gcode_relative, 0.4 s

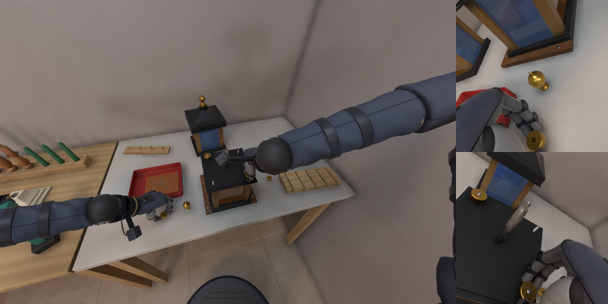R 443 -70 178, 0 1 -100, 100 4 0, 17, tips 16 30 124, 24 63 125, 6 62 125, -10 43 57, -22 42 52. L 379 242 15, 0 1 -100, -78 63 1, 19, tips 15 -29 124, 24 -62 125, 6 -63 125, -10 -41 61, -22 -40 55. Base. Head 0 45. Camera 132 0 590, 71 0 -70, 0 -100 0

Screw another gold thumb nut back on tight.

T1 G91 G1 X0.2 Y-0.3 Z-0.1 A0.0 B-0.4 C-46.2 S2.8
T1 M100 (thumb) -1.2 -8.1 3.3
T1 M100 (index) 0.4 2.6 1.6
T1 M100 (middle) 0.5 4.5 2.9
T1 M100 (ring) 0.3 1.1 -0.7
T2 G91 G1 X0.0 Y0.0 Z0.0 A0.0 B0.0 C0.0 S3.3
T2 M100 (thumb) 0.4 -3.7 -0.8
T2 M100 (index) -0.2 2.5 -0.5
T2 M100 (middle) 0.0 2.2 0.2
T2 M100 (ring) 0.0 -0.7 -2.4
T2 M100 (little) 0.3 -1.1 -2.3
